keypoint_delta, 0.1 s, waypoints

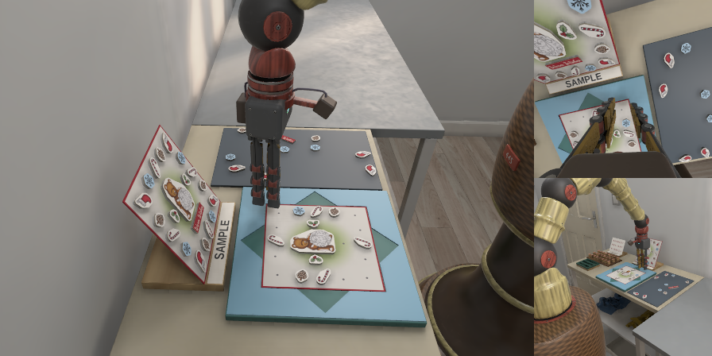R 5 431 512, 0 100 -1, 23 1 97, 30. Camera 495, 0 63 78, 100 0 0

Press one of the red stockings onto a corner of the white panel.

R500510560511500498489500501
